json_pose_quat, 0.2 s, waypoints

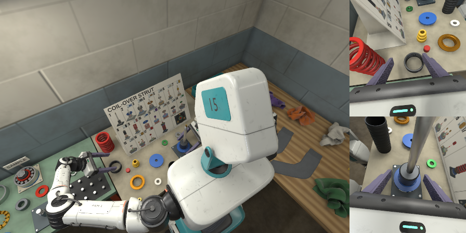R 376 -94 827, 2 68 -73, 100 -3 0, 102. L 488 345 847, 5 -69 -72, -100 -8 0, 92. Base. Camera -60 246 1856, 52 -31 -80, -50 -87 2
{"right": {"position": [0.376, -0.094, 0.827], "rotation": [0.253, -0.669, -0.647, -0.264], "gripper": 0.102}, "left": {"position": [0.488, 0.345, 0.847], "rotation": [0.255, 0.681, -0.629, 0.275], "gripper": 0.092}, "base": [0.000, 0.000, 0.000]}

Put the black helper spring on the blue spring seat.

{"right": {"position": [0.375, -0.100, 0.835], "rotation": [0.252, -0.669, -0.647, -0.263]}, "left": {"position": [0.482, 0.350, 0.846]}}
